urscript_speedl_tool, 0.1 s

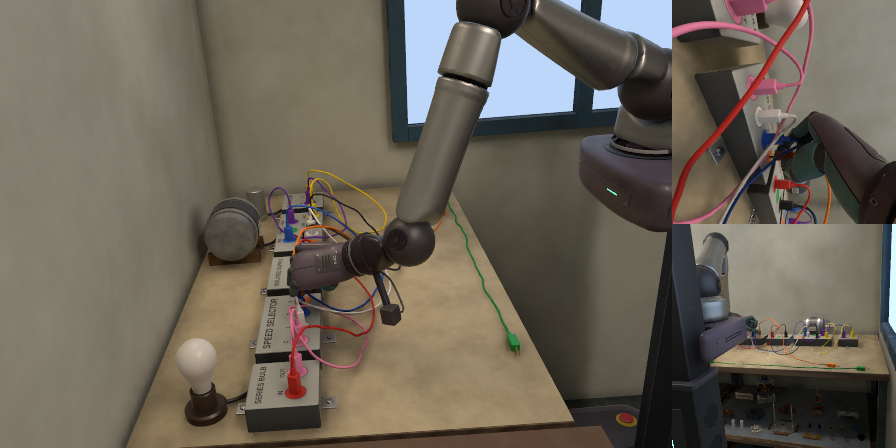R -98 514 904, -33 68 66, -94 -21 -26, 0, tips 4 39 122, 17 57 127, 7 45 62, -10 43 56, -22 42 51. Base. Camera 580, -3 40 92, 100 8 0

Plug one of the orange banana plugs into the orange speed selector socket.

speedl(in_tool([0.007, -0.013, 0.001, 0.00, 0.00, 0.00]), a=5)
rq_move(255)
set_thumb([0.000, 0.000, 0.000])
set_index([0.000, 0.000, 0.000])
set_middle([0.000, 0.000, 0.000])
set_ring([0.000, 0.000, 0.000])
set_little([0.000, 0.000, 0.000])
set_base([0.000, 0.000, 0.00])
